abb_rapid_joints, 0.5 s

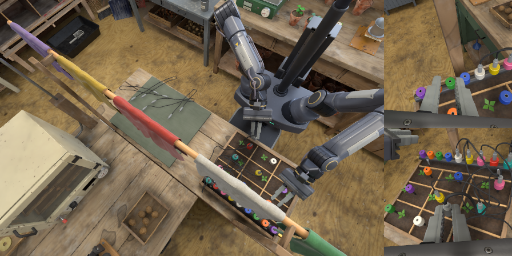R joints 30 15 75 119 -66 32 -118, 436 2 271, 64 44 -63, 42 -89 -19, 11. L joints 11 18 22 101 112 -18 26, 616 196 256, 82 -12 -56, -32 -91 -27, 20. Torso joints 510. Base. Camera 786 -37 1018, -28 -26 -92, -58 81 -5
T_ROB_R: MoveAbsJ [29.7,14.8,74.9,118.9,-65.8,31.9,-117.7], vmax, fine, tool0;
T_ROB_R: g_MoveTo 10.7;
T_ROB_L: MoveAbsJ [11.1,17.8,21.7,100.8,112.5,-17.6,26.4], vmax, fine, tool0;
T_ROB_L: g_MoveTo 19.6;
Set_torso [509.5];
Set_base [0.0,0.0,0.0];

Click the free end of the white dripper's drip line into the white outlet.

T_ROB_R: MoveAbsJ [-11.9,32.9,55.2,113.8,-94.2,56.1,-87.7], vmax, fine, tool0;
T_ROB_R: g_MoveTo 0.0;
T_ROB_L: MoveAbsJ [16.7,9.0,19.0,106.1,101.6,-27.2,-5.5], vmax, fine, tool0;
